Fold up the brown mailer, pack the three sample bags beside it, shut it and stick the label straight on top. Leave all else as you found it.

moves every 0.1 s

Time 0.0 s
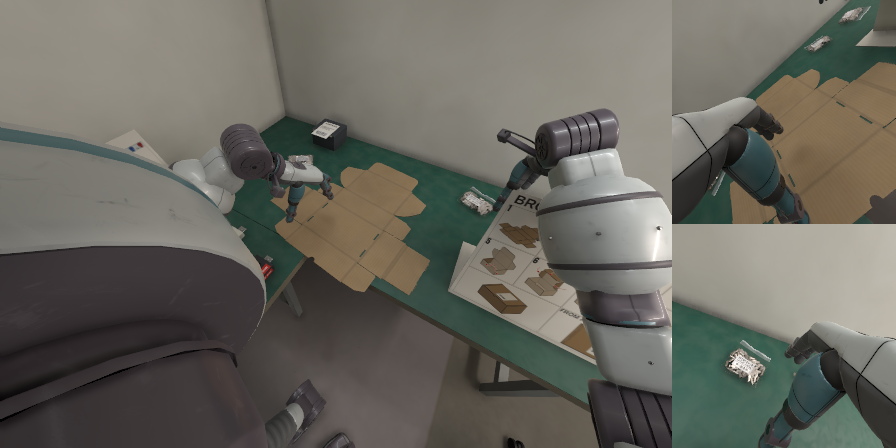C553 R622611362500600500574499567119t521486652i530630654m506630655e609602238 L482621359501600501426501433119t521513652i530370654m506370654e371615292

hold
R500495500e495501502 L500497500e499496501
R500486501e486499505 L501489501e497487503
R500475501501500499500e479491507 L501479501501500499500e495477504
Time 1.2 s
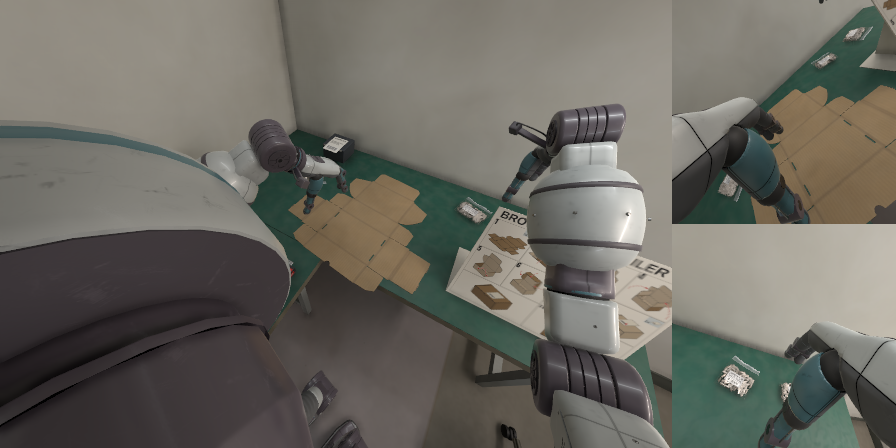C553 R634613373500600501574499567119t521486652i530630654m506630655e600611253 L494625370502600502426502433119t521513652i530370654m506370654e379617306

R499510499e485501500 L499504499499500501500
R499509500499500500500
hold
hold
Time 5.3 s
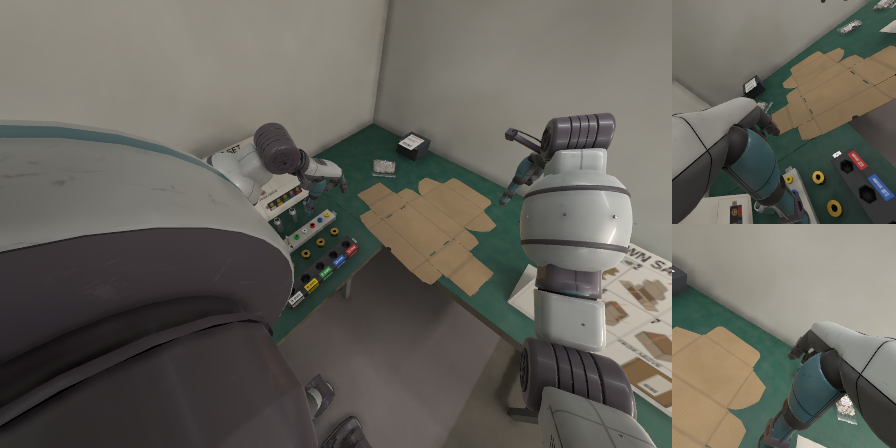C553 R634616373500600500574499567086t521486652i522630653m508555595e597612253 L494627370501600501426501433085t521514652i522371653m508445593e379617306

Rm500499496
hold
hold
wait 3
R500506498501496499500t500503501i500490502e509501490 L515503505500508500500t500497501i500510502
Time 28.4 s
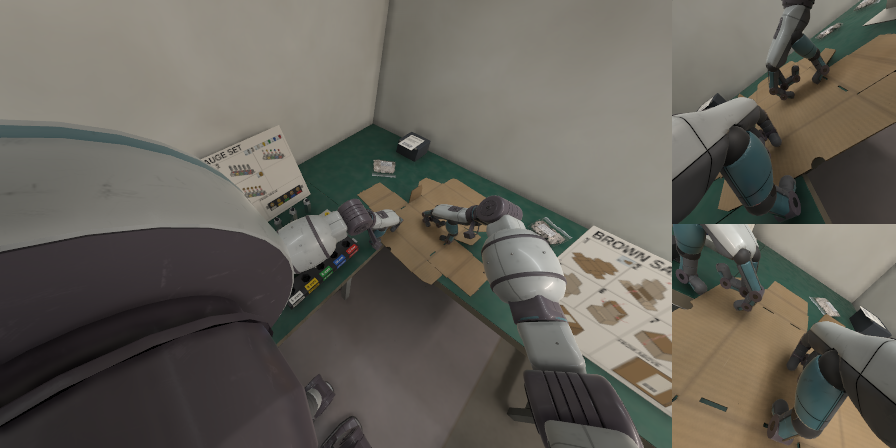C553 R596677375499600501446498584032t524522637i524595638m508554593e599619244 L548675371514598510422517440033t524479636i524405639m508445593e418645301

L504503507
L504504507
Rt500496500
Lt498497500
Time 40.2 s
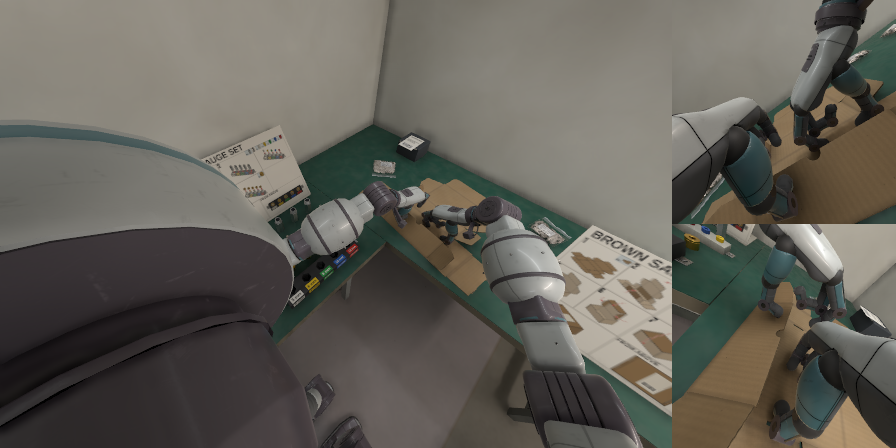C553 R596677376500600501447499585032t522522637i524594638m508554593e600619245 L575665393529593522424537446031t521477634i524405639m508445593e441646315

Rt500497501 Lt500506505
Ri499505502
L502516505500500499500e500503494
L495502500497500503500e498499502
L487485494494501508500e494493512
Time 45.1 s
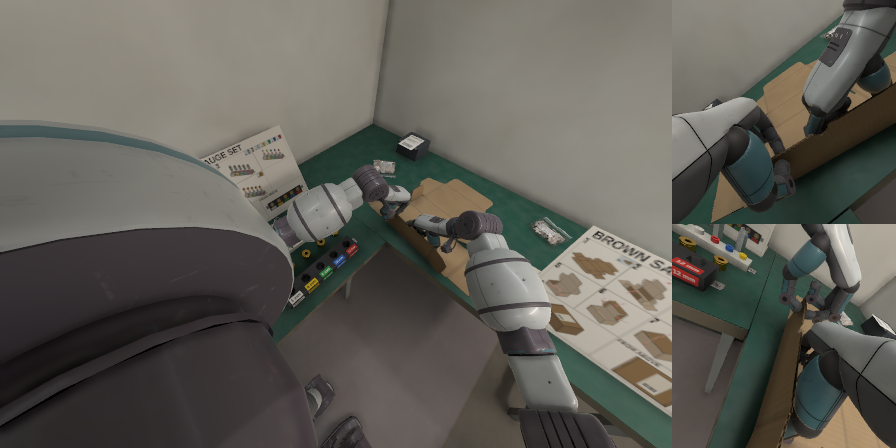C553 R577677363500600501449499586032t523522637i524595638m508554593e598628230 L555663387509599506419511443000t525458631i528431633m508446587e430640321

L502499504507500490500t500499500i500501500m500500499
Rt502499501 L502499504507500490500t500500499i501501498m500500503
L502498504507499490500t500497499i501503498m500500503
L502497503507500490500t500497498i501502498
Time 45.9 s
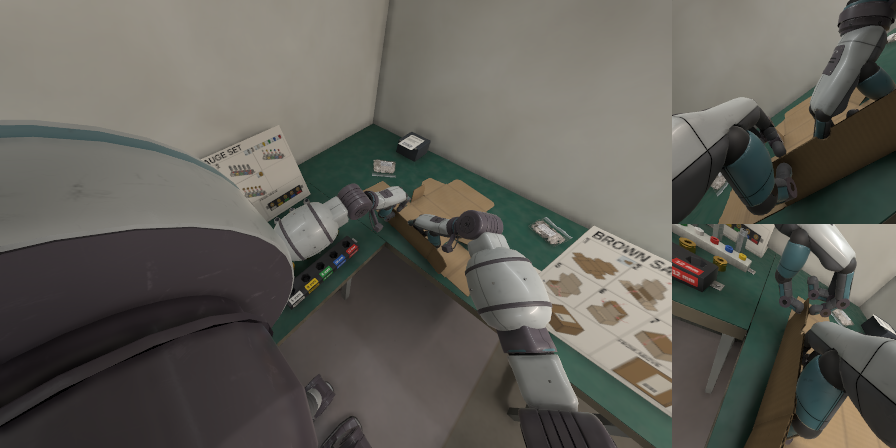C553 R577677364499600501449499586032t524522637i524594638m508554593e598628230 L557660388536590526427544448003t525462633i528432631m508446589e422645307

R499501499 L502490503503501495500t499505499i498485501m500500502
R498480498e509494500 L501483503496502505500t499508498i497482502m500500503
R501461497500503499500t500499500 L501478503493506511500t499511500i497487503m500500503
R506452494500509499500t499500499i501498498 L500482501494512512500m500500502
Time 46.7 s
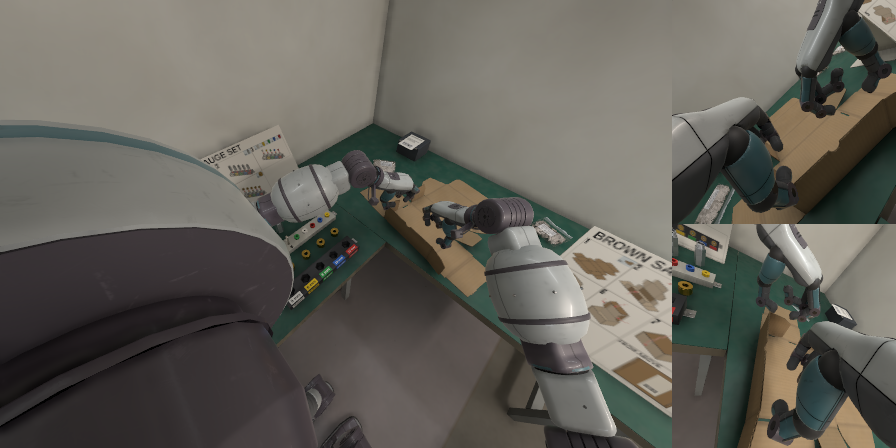C553 R582652356500600501476499597033t524521637i524595638m508554593e604626223 L557649388523597511407525472016t524468632i526417634m508446592e417627333

R507483484500519500500 L501497500497519507500t500499500i500502500m500500501e505473532
R503487483500519500500 L501496500497519507500t501491498i502509497m500500497
R498494482499518500500 L502498499498519506500t500499500i500500501m500500501
R495497481499518499500 L503498499498520506500t500502501m500500501
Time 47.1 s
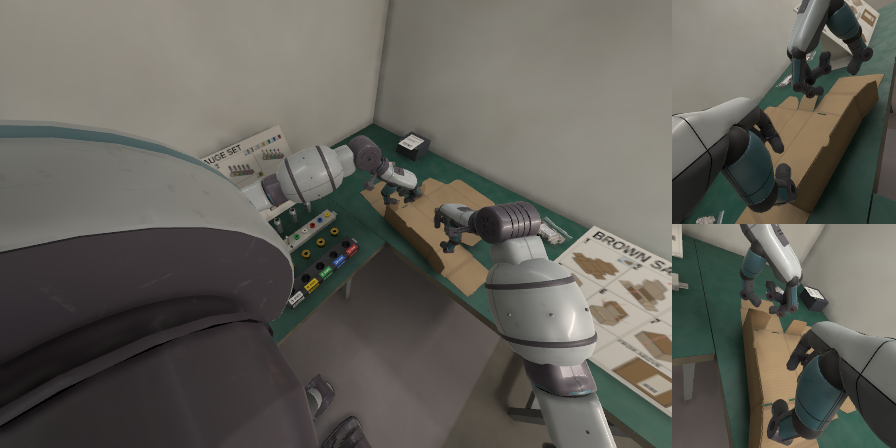C553 R583647349499600501503499600033t524521637i524595638m508554593e602630217 L558647387516599504401516498010t525464632i526420634m508446592e420617345

R494500480499518499500 L503500499498520506500i499494502
R492503479499518500500 L504500498499519505500
R492504479499519500500 L505502497499519505500
R491503479500519499500 L506502497499520504500
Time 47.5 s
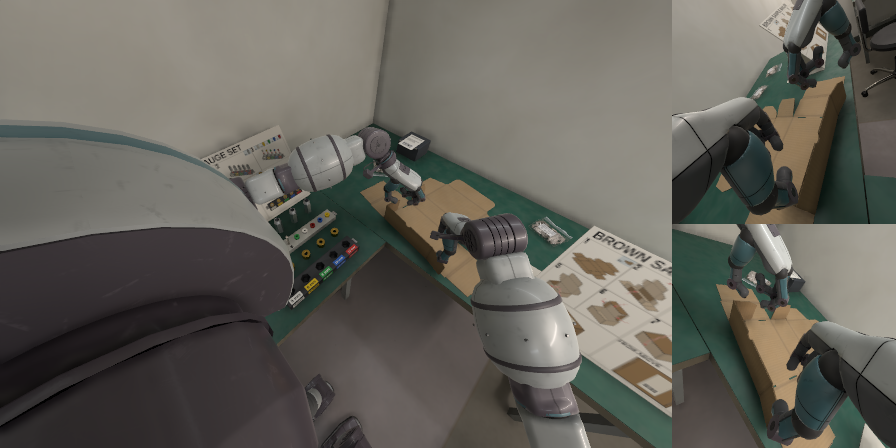C553 R580647340499600501530500595033t524521637i524595638m508554593e596636211 L560647386509600500404509526015t524467633i526416635m508446593e428613352

R491504479500519499500 L507503497500520504500
R491504479499518500500 L508504496500519504500
R491505480499518500500 L508505496500519503500
R490506482499518499500 L509506495501519503500
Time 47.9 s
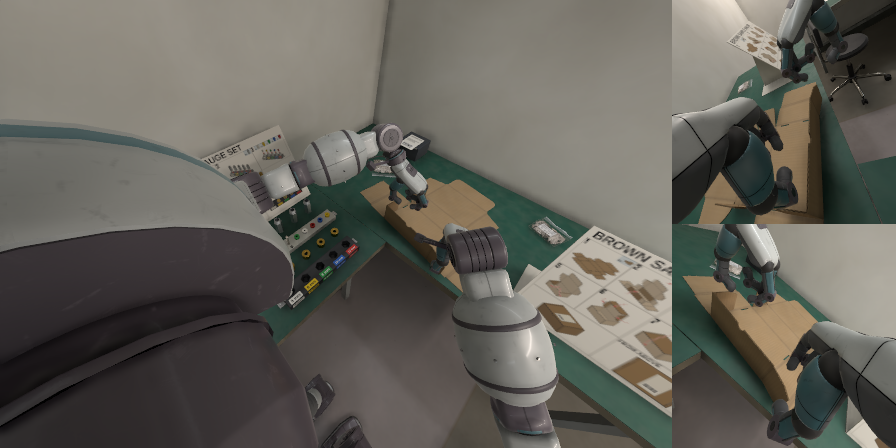C553 R577649332499600502555499584033t524521637i524594638m508554593e588642207 L563649385505600498415505552016t524467633i526416635m508446593e439612356

R489510485498519499500 L508508495501519503500
R489512489498519499500 L508509495501519503500
R488516494499518500500e477510505 L506519494501517502500
R488519497499518500500 L503532493501514502500
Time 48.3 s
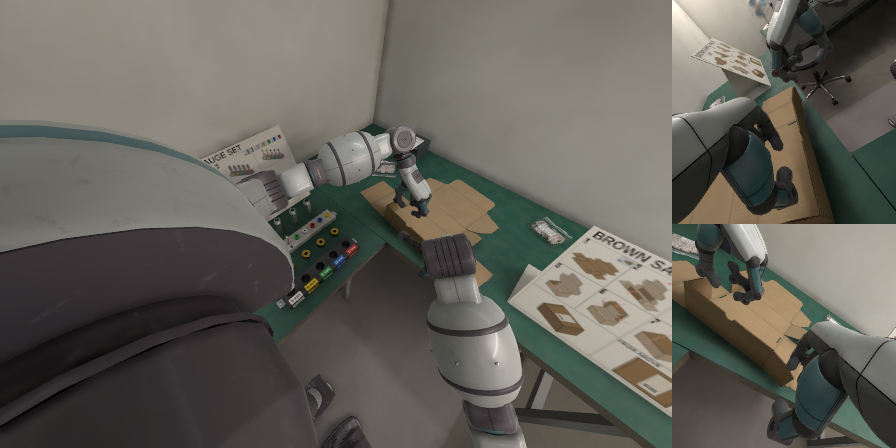C553 R572654328499600501576500565033t524521637i524594638m508554593e578647207 L566655382501600500431501573016t524467633i526416635m508446593e449611358

R490515499499514499500 L499545492500509502500
R494508500499507499500 L498551495
L498551497
L499543499
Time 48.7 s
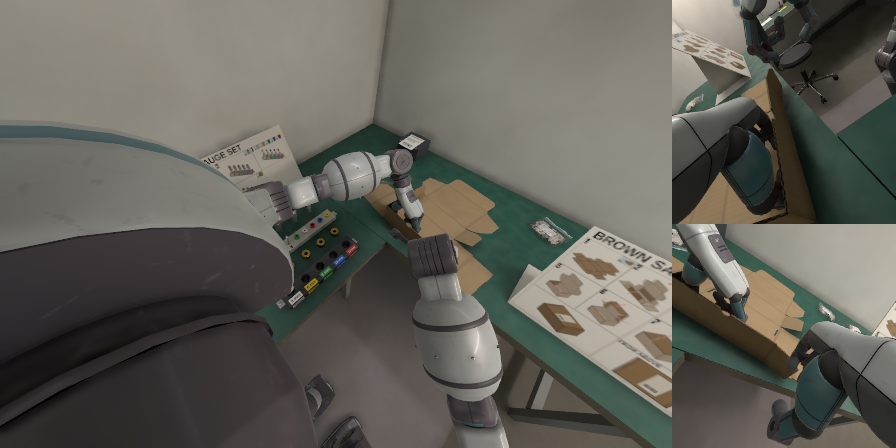C553 R571656327500600500582500558033t524521637i524594638m508554593e572649208 L565675381500600499435501576016t524467633i526416635m508446593e453617354

L500528499
L499514499
L498514499i499499502
hold
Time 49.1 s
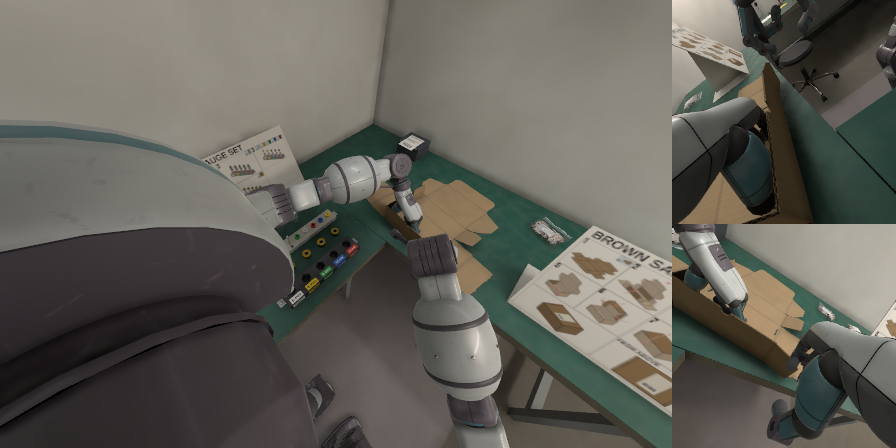C553 R571657328500600500582500558033t524521637i524594638m508554593e573649209 L566678382500600500435500576015t524467632i526417633m508446593e455618354

Li499498503
Lt500498501i500500502m500500499
Lt500496500i500502501m500501496
R502498504 Li500503501
R503498504 Lm500500496
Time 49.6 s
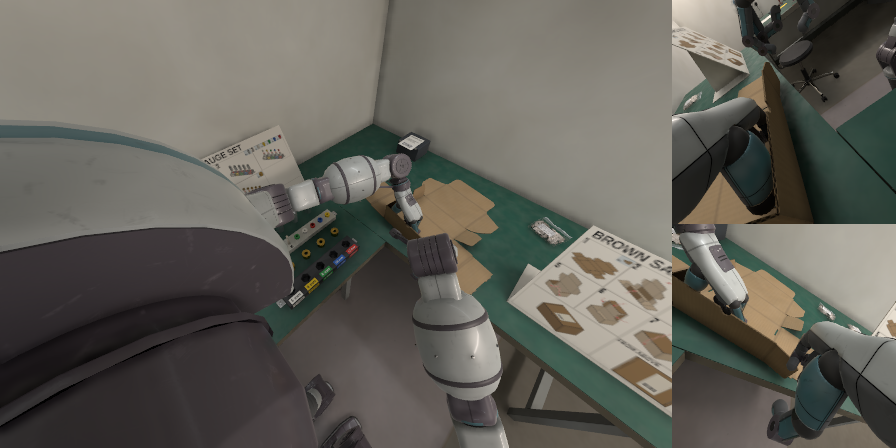C553 R571657328500600500582500558033t524521637i524594638m508554593e573649209 L566678381500600500435500576012t524465631i526418632m508447589e454618354

R502498503 Lm500500496
Lm500500496
Li500501502m500500496
R501500502 Lt500500501i500500502m500500496
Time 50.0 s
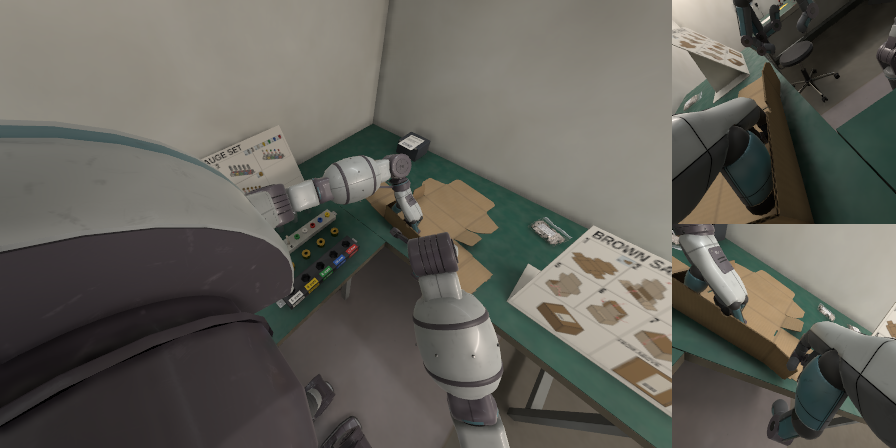C553 R571656328500600500582500558033t524521637i524594638m508554593e573649210 L566678381501600499435501576011t524464631i526419632m509446584e454619354

R504510504 Lt500501502
R508526506500501500500t500501499 Li499499503m500499499
R514529508t500504497i501496497 Lt500502502m500499502
R518518512500501500500t500505497i501495497e507497502 Lm500499504
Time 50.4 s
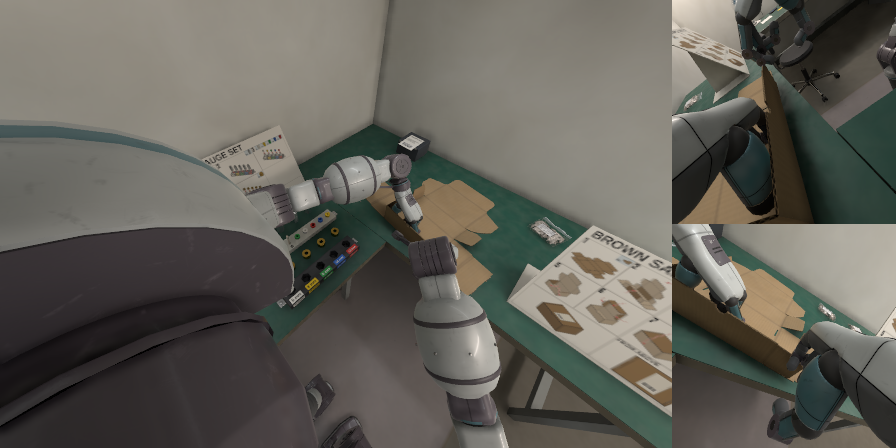C553 R575662331502600503582497557029t524524635i524592635m508554593e573650209 L566678382501600500435501576011t524464631i526419632m509445584e455619354

R521517516i501495499 Lm500500504
R522517518t500503499i500496501 Li499498503m500500504
R520516520i500497501 Lt500502502
R518513521i500497501 Lm500500503
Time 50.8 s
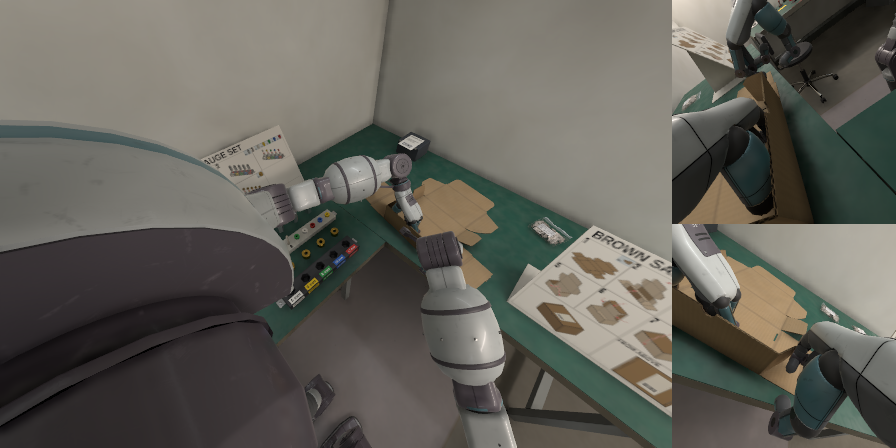C553 R582666337501600501582498557023t524527633i525587635m508554593e575648211 L566677381500600499435501576011t524464631i526419632m508445588e455618354

R513496526t500504500i500495500
R507496526t500504500 Lt500502502
R500498526t500504500i500495500
R495499526t500503500i500495500e498493523
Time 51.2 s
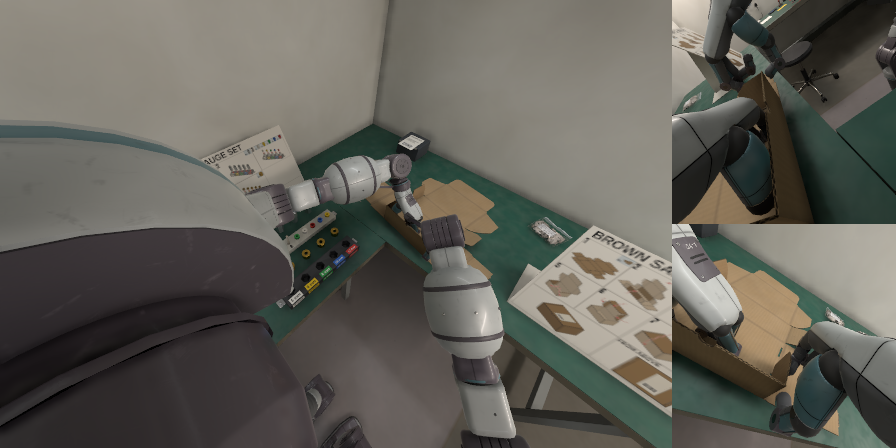C553 R584664348500600500582500557016t524531633i526582635m508554593e575645221 L566677381500600499435501576011t524464631i526419632m508446590e454618354

R488500523t500503500i501495500e495494520
R483500520t501498500i501495500e491497517
R483501516t501500499i500499500e490498514
R488502512t501508497i501493497m500500498
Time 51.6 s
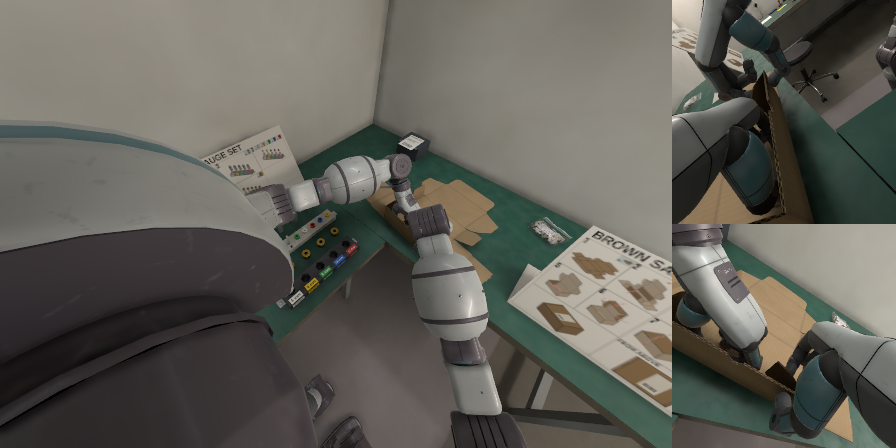C553 R578664355500600500582500557015t524531633i526578635m509554593e572643229 L566678381501600499435501576011t524464631i526419632m508446590e454619354

R495502507t501517494i502487493m500499496
R499502503t502519493i503484491
R501502501502500498500t501513496i502489495m500500496
R503500501504500494500t501508498i500497501m500500496
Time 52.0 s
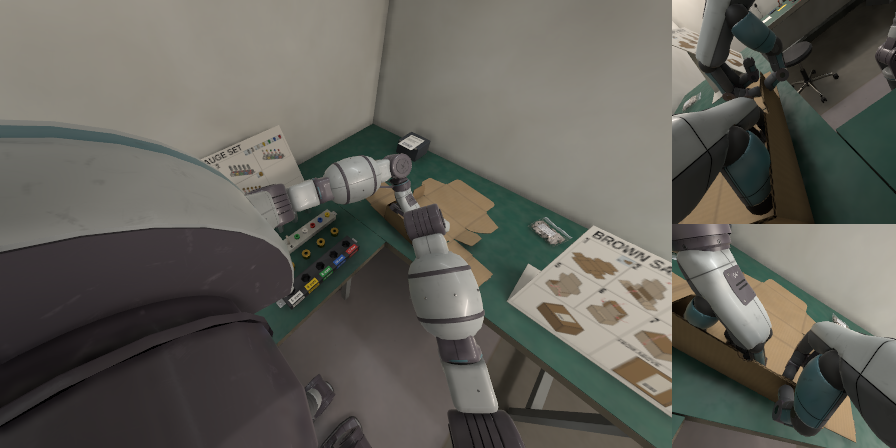C553 R577664355503600502582497557000t524541631i528567630m509554588e571643230 L566678381500600499435501576011t524464631i526419632m508446590e454618354

R503500502506500491500t501507498i500498502m500500496
R505500502506500490500t501505498i500500501
R505499503506500490500t500503499m500500499
R506499503507500490500t500503499i501498498m500500502
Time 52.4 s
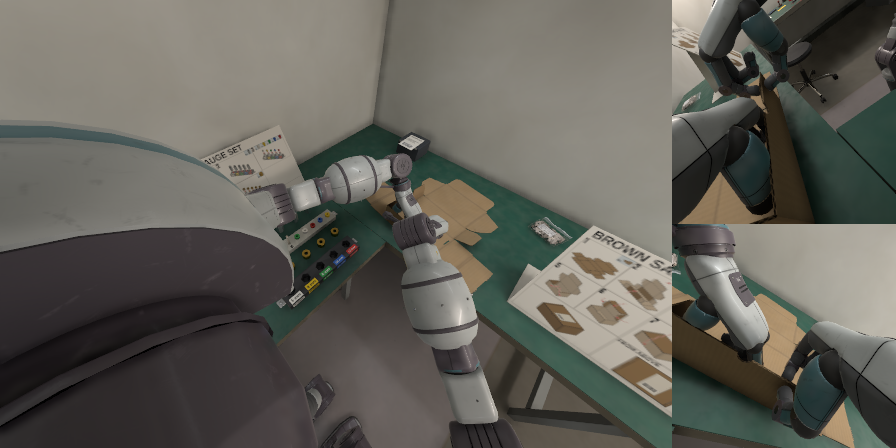C553 R578663356517598511581480556001t525539633i528567632m509554585e572645226 L566678381500600499435501576011t524464631i526419632m508446590e455618354

R505498503507500490500t499503499i500498499
R505498503507500490500i500498499e506500492
R506497503507500490500i500499499e507500493
R506496503507500490500t500506497e506500494
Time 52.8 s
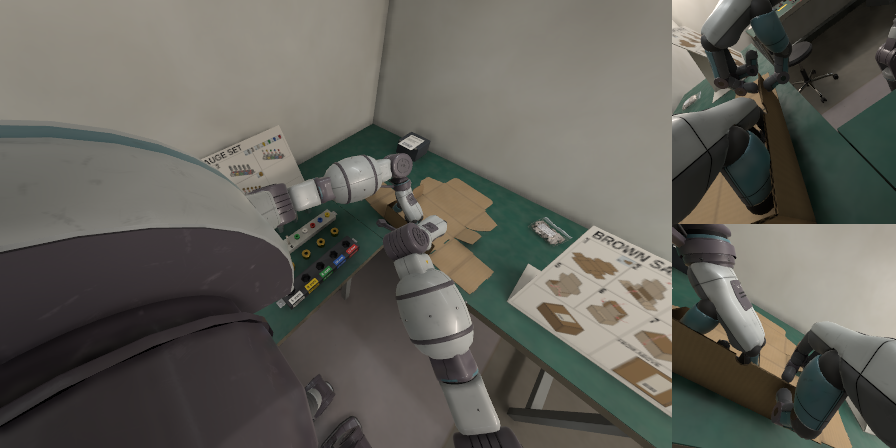C553 R579661357530593521577463553003t525536634i528566631m509554587e574645222 L566678381499600499435501576011t525464631i526419632m508446590e455618354

R504496503507500490500t500504496i500502499
R505494503507500489500t500501498i499507500
R505489502502500496500t500495498i498517501m500500503
R505481500495500506500t499493498i497516503
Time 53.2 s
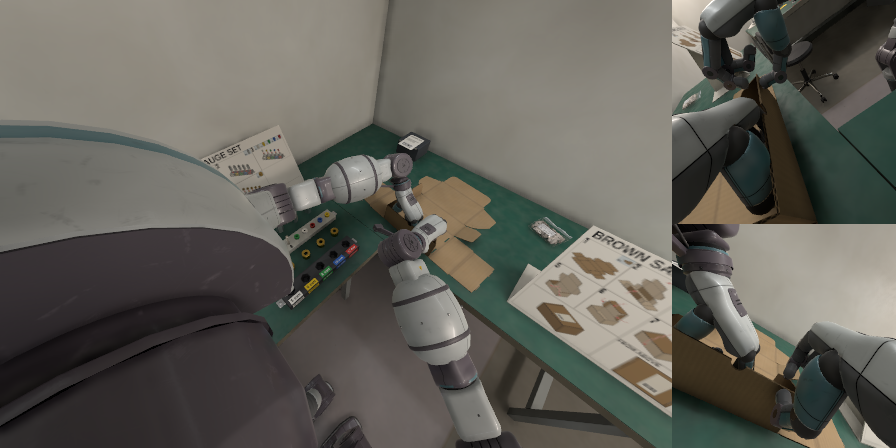C553 R580658357538589526573454551011t525533633i527577632m509554588e574645220 L566677381499600499435500576011t524465631i526419632m508446590e455618354

R510478497492496511500t499500498i499505503
R519483491492491511500t499499498i499501502m500501502e526491494
R529490487493486509500t500496500i500503501m500501503e537489481
R534493485494483506500t500491502i499509501e541487474
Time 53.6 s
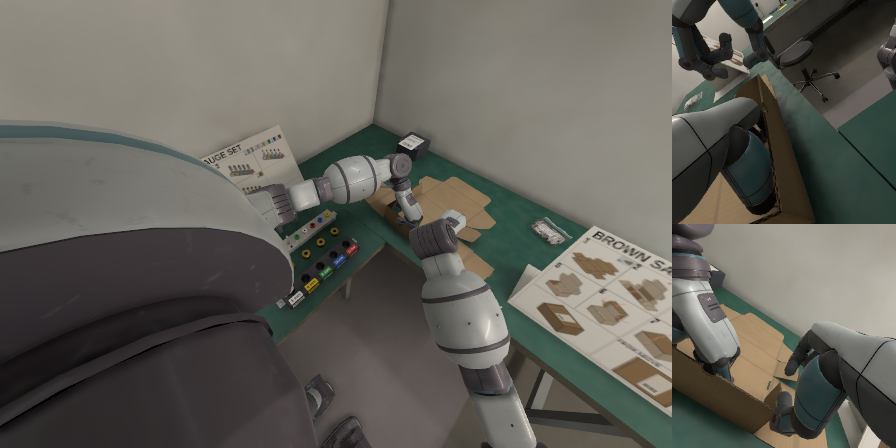C553 R588651353522596520569470566018t524530631i526583634m509554591e583642218 L566677381501600499435501576011t524464631i526419632m508446590e454618354

R536496487495482505500t499489508i499511501m500500502e541484472
R537499491496482505500t497492508i498510504e541481473
R540501498496482504500t498496504
R542506505497481504500t500499500i499503502
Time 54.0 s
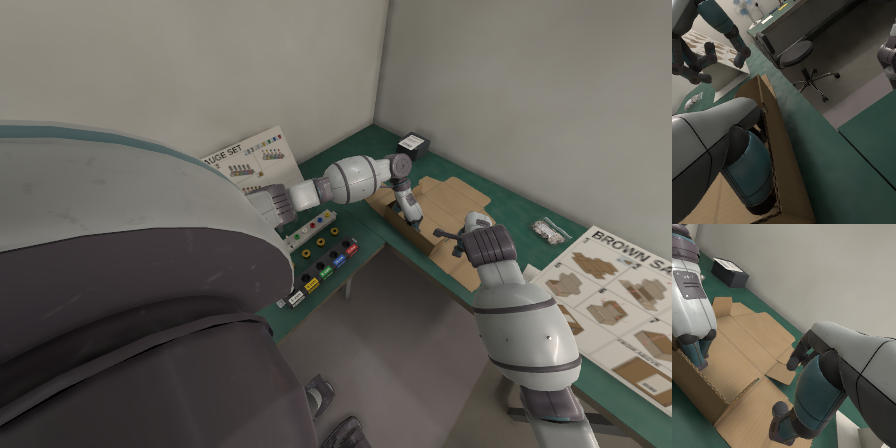C553 R603651350513598518551478583033t522521639i524594638m509554593e600634209 L566678381501600500435501576011t523464631i526419632m508446590e454618354

R545509514498481503500t502501497
R547513521499481502500t502501498
R547515525499481502500 Lm500500501
R548516526499481502500e528467515 Li499497503
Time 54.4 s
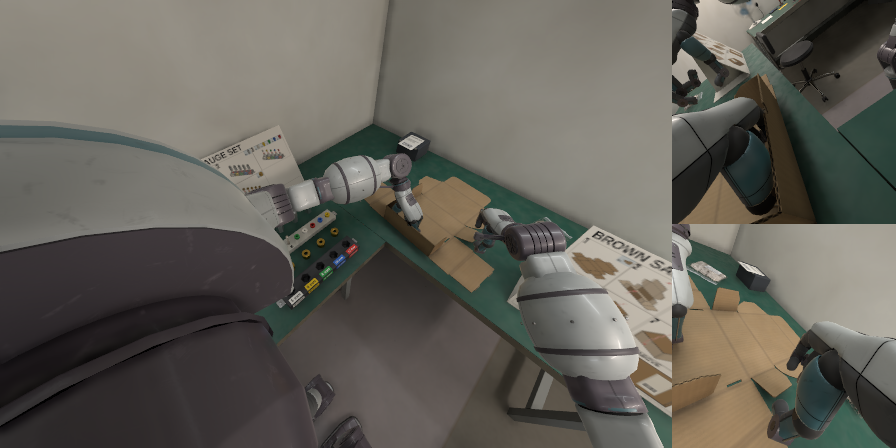C553 R622657359506598517527482595032t524522637i524594638m509554593e613623210 L566678381501600500435501576011t523464631i526419632m508446590e454618354

R542521523500484501500e521473517
R532531518501489501500
R517531511501493501500
R508516506
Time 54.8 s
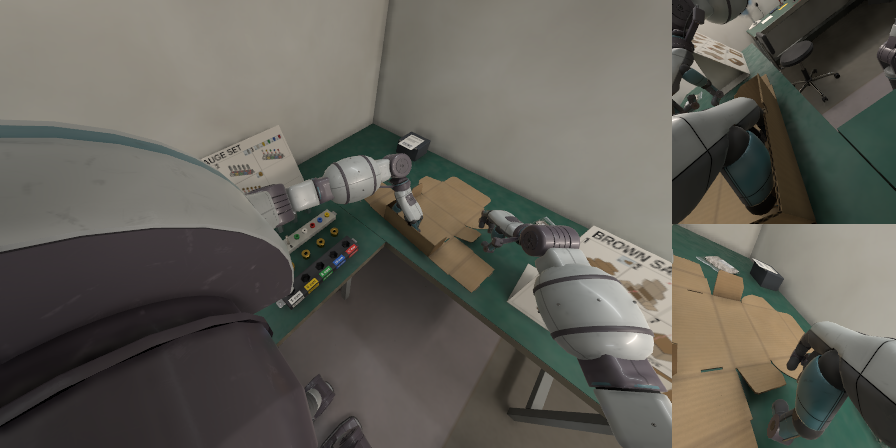C553 R632667365502599517513483598032t524522637i524595638m509554593e618616216 L566677381501600499435501576011t524464631i526419632m508446591e454618354

R503503502 Lm500500499
hold
Li500498503
Lm500500499
R500502501
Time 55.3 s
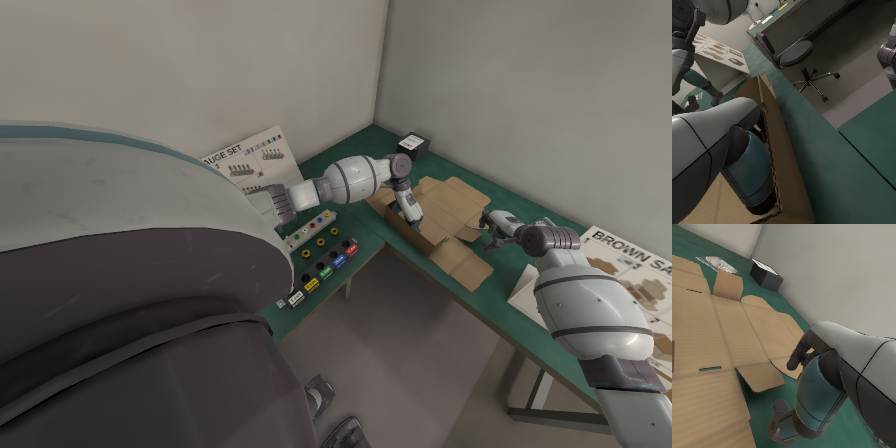C553 R633667365502598518513482598032t524522637i524595638m509554593e618616217 L566677381501600499435501576011t524464631i526419632m509446590e454618354

R499503501
R499503501
hold
hold
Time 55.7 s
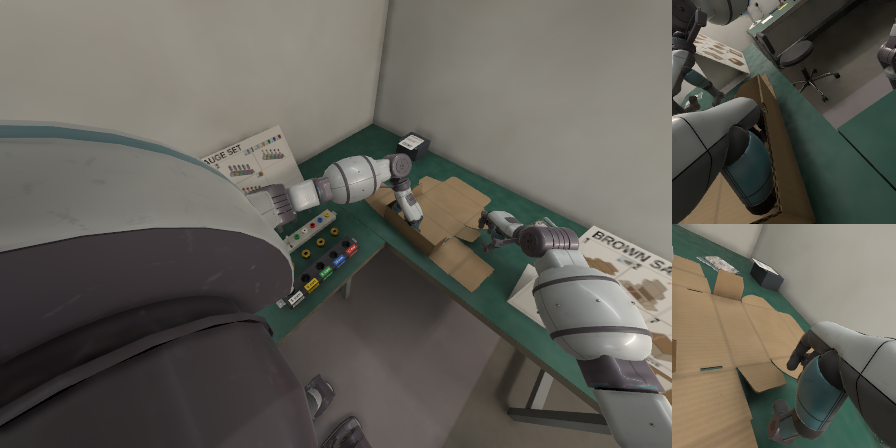C553 R632668365502598518513482598032t524522637i524595638m509554593e618616216 L566677381501600500435501576011t524464631i526419632m509446589e454618354

R501509507499498500500
R502515512499497500500
R501518515500497500500
R500516515500497500500 Li499498503
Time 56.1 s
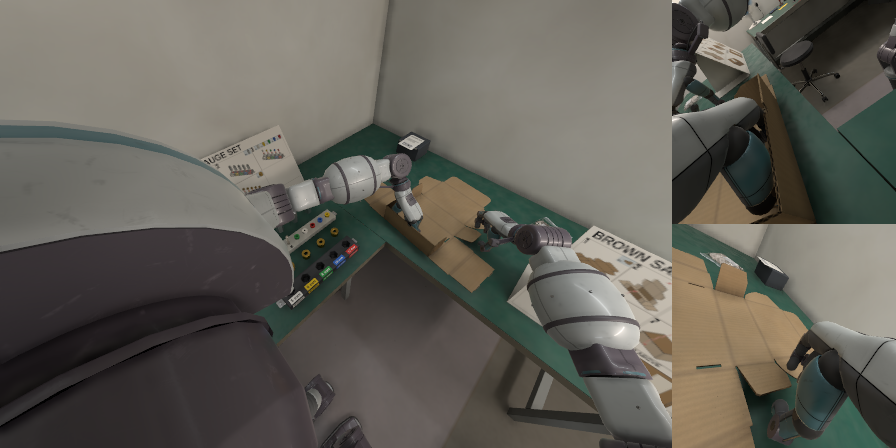C553 R633673369502598517509483598032t524522637i524594638m509554593e616615221 L566677381501600499435501576011t523465631i526419632m509446589e454618354

R495509516
R490498518500499500500
R489489517
R490483515 Lm500500501
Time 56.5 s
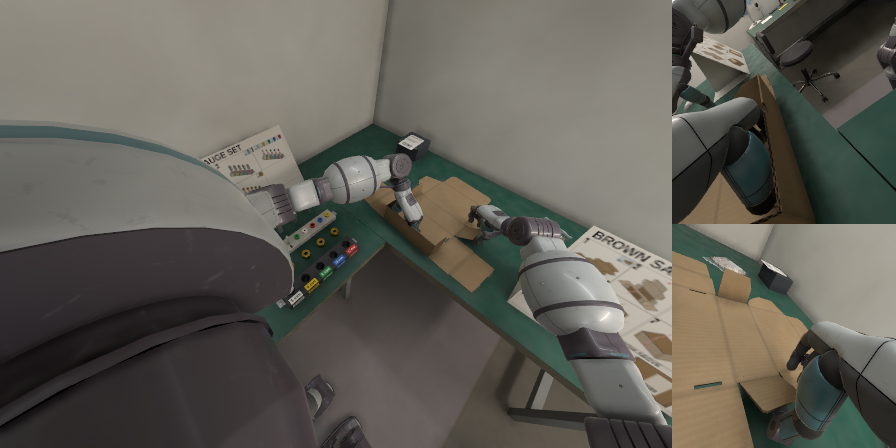C553 R629671376501598517507483598032t524522637i524594638m509554593e614614228 L566677381501600500435501576011t523465631i526419632m509446589e454618354

R491483514
R489485516 Li499497503
R487489518
R486491519
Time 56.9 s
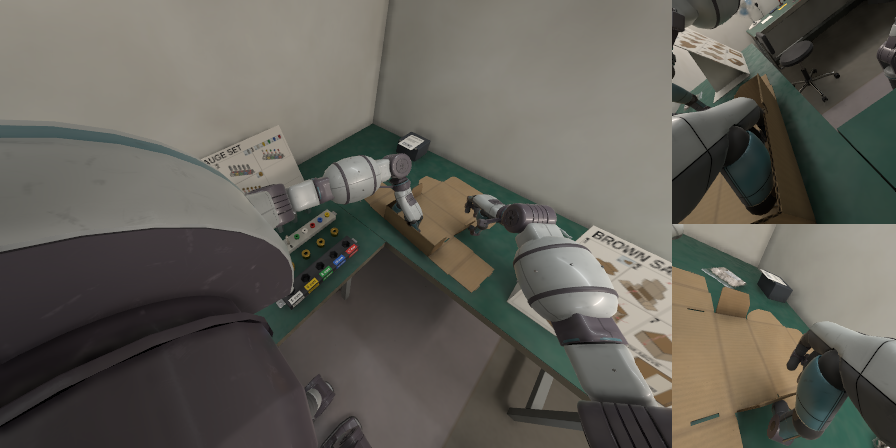C553 R624665382501598517507483598033t524521637i524594638m509554593e613613233 L566677381501600500435501576011t523464631i526419632m509446590e454618354

R486496520e494494517
R486499521
R486503521 Li499498503
R485507520
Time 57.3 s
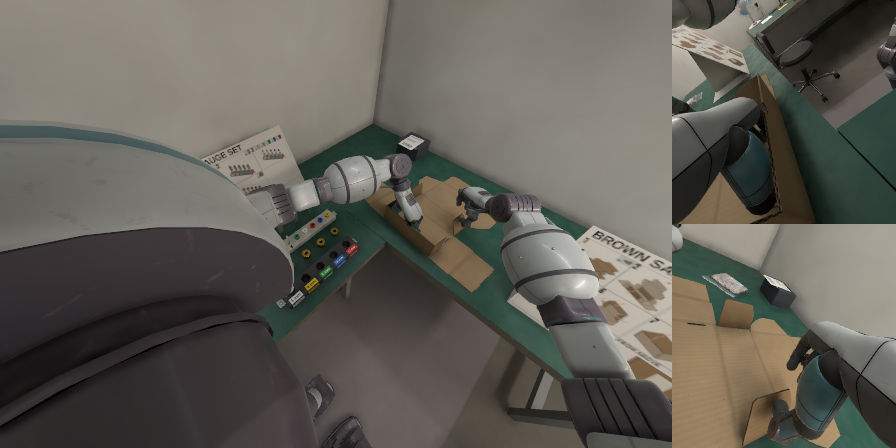C553 R618665390501599517507483598033t524521637i524594638m509554593e609611241 L566678381501600500435501576011t523464631i526419632m509446590e454618354

R488514517 Lm500500499
R491520514t500501499
R493524511
R495523508t500501500
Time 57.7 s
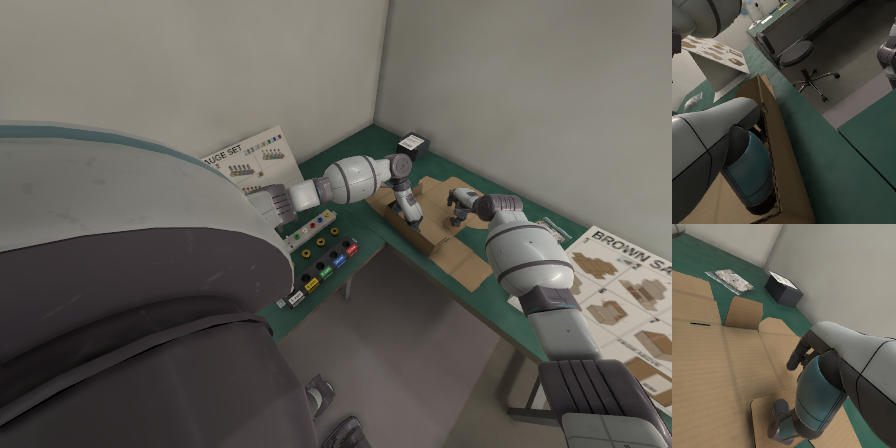C553 R614672395501599517507483598032t523522636i524594638m509554593e604611247 L566678381501600500435501576011t523465631i526419632m509446589e454618354

R497515505
R498503503
R496482508
R494463511t501501497i501498497
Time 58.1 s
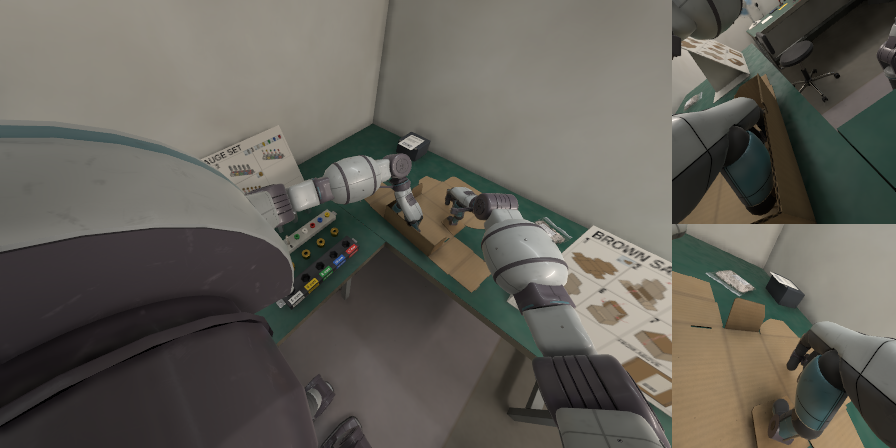C553 R612669398501598517507483598031t523523636i524594638m509554593e602611249 L566678381501600500435501576011t523465631i526419632m509446589e454618354

R500454502500497499500t501505497i501495497e518485497 Lm500500501
R510461487499493497500t500508498i501492498e525485486
R515477481498488495500t500510499i501490499e524486485
R514489485498484494500t500508500i501495500
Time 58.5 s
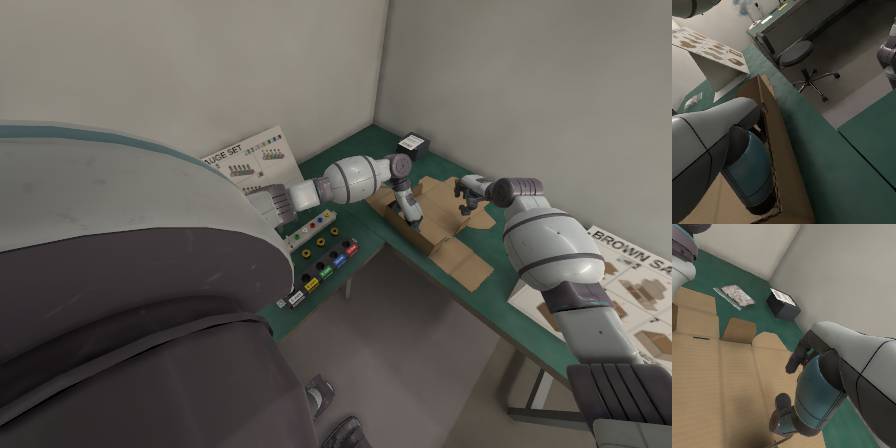C553 R616654393506598517494483598018t524531633i525585635m509554593e610606246 L566678382501600500435501576011t523465631i526420632m509446590e454619354

R511498488497482494500i501495500 Lm500500499
R510500489497482494500t500499500i500497500
R509500489497482493500t500499500i500497500
R510502488497482493500t500501500
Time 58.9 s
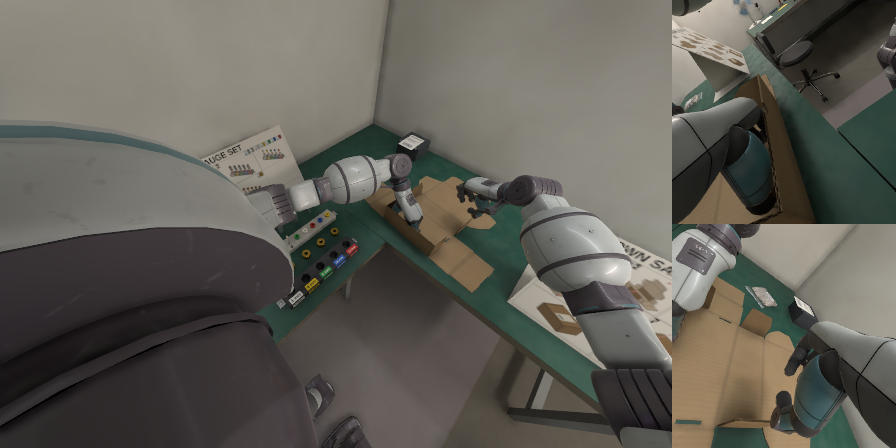C553 R620654388512598516468489594014t524533634i526581635m509554593e616601243 L566678381501600500435501576011t523464631i526419632m509446589e454618354

R511501488497482493500t500499500i500499500 Lm500500501
R510501488496482493500t501503498i501495498m500500498
R509501489497482493500t500502500i500499500m500500501
R509501490497484494500t500503499i500498499m500500499
